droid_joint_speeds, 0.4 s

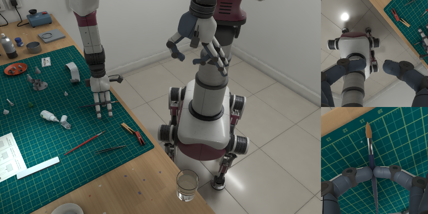R joints 99 27 -19 108 -57 26 1, 323 -454 21, 13 6 -99, 90 41 14, 0, tips 0 -12 129, 23 89 139, 0 6 131, -23 89 139. L joints 116 2 69 87 122 67 -19, 455 -97 373, -5 -13 -99, -6 -99 13, 22, tips 0 21 129, 23 -103 129, 0 -19 131, -23 -103 129. Torso joints 306. Camera 1047 -59 756, -71 -14 -69, -20 98 1

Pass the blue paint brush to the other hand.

[0.41, 0.00, -0.03, 0.55, -0.26, 0.39, -0.27, 1.00, 0.000, 0.000, 0.000, 0.000, -0.017, 0.011, 0.000, -0.003, -0.002, 0.000, -0.017, 0.011, -0.87, 0.38, 0.29, -0.08, 0.02, -0.58, -1.04, 0.82, 0.000, 0.000, 0.000, 0.000, 0.000, 0.000, 0.000, 0.000, 0.000, 0.000, 0.000, 0.000, 0.000]
